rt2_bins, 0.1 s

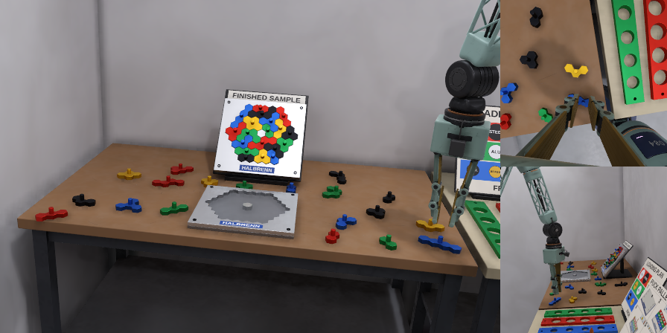R 421 253 81, 0 0 -100, -31 -95 0, 26. Base. Camera -828 617 609, 94 10 -34, 12 -99 5

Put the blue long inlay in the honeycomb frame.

0 126 129 123 128 128 128 218 128 128 128
